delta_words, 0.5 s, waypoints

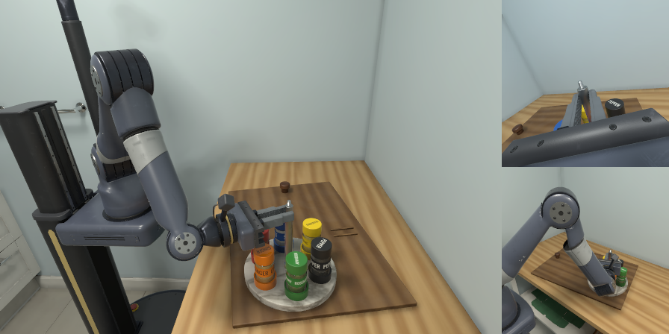R 56 366 522, 94 0 34, 34 -1 -94, 17. Base. Camera 556, -3 43 90, 100 6 0

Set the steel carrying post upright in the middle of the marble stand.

R down 13 close 9
